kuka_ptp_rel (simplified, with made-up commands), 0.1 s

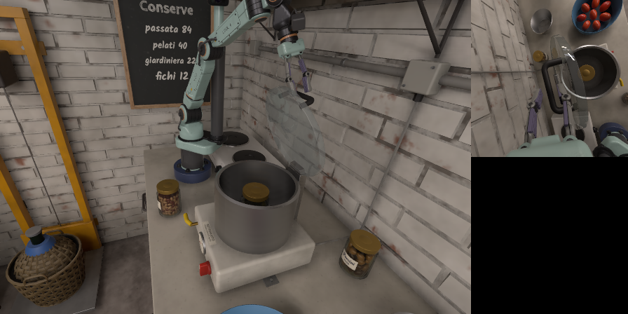R joints -60 26 7 44 -12 86 36, 187 439 480, 11 41 -91, 69 -69 -23, 28. Camera 761 525 586, -81 -34 -47, -41 91 5

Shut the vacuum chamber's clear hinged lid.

PTP_REL {A1 0.00, A2 -0.13, A3 -0.14, A4 0.82, A5 -0.10, A6 -0.89, A7 0.00}
